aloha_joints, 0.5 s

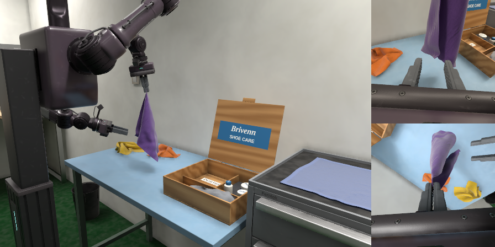R joints 133 19 -107 116 -71 22 141, 420 -25 418, 22 1 -97, -70 70 -15, 2. L joints -20 55 -56 131 31 -9 17, 343 55 211, 78 -54 -31, -57 -82 1, 39. Torso joints 860. Base. Camera -363 -1035 523, 71 68 -21, 69 -72 0
[-0.344, 0.964, -0.975, 2.291, 0.543, -0.163, 0.293, 0.35, 2.317, 0.340, -1.873, 2.025, -1.231, 0.385, 2.458, 0.02, 0.860, 0.000, 0.000, 0.000]

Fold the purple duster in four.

[-0.256, 0.900, -0.972, 2.205, 0.441, -0.139, 0.324, 0.33, 2.317, 0.340, -1.873, 2.024, -1.231, 0.385, 2.458, 0.00, 0.860, 0.000, 0.000, 0.000]
